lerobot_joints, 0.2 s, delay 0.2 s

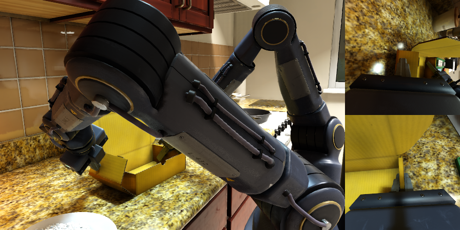R joints -67 49 -56 117 -36 1 67, 521 -87 28, 66 -7 -74, -10 -100 0, 9. L joints 47 35 53 97 -12 38 3, 548 183 82, 38 -59 -71, -6 -79 62, 0. Torso joints 499. Base. Camera 5 635 341, 54 -82 -19, -84 -54 -2
{"right_j1.pos": -66.6, "right_j2.pos": 48.9, "right_j3.pos": -55.5, "right_j4.pos": 116.7, "right_j5.pos": -36.3, "right_j6.pos": 1.2, "right_j7.pos": 67.3, "right_grip.pos": 8, "left_j1.pos": 46.9, "left_j2.pos": 34.8, "left_j3.pos": 52.9, "left_j4.pos": 97.2, "left_j5.pos": -11.9, "left_j6.pos": 37.8, "left_j7.pos": 3.3, "left_grip.pos": 0, "t1.pos": 499.2, "forward.pos": 0.0, "left.pos": 0.0, "turn_left.pos": 0.0}

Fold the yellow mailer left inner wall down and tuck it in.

{"right_j1.pos": -66.9, "right_j2.pos": 50.0, "right_j3.pos": -56.0, "right_j4.pos": 116.9, "right_j5.pos": -36.0, "right_j6.pos": 0.0, "right_j7.pos": 67.7, "right_grip.pos": 0, "left_j1.pos": 44.2, "left_j2.pos": 34.1, "left_j3.pos": 52.0, "left_j4.pos": 98.1, "left_j5.pos": -12.1, "left_j6.pos": 36.4, "left_j7.pos": 5.6, "left_grip.pos": 0, "t1.pos": 498.8, "forward.pos": 0.0, "left.pos": 0.0, "turn_left.pos": 0.0}
